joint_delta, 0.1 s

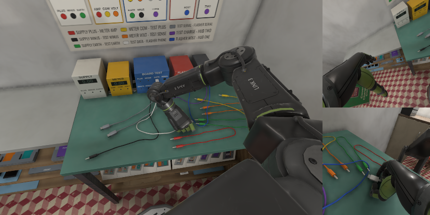R joints 84 38 -120 85 -81 99 54, 371 -334 -4, 2 -44 -90, -100 -3 0, 14, tips 18 27 106, 17 67 107, 7 44 74, -10 41 66, -22 39 59. L joints 110 96 -86 142 82 -81 46, 332 327 258, 0 0 -100, -100 0 0, 96, tips 15 12 123, 21 -106 124, 4 -106 125, -13 -107 122, -28 -104 102. Torso joints 460. Base. Head -29 49. Camera 89 -36 575, 57 -32 -76, -49 -87 0

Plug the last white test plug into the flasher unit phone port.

R497498500496499497498499t500500500i500500500m500500500l500500500 L499498499499499500501500 B500500500
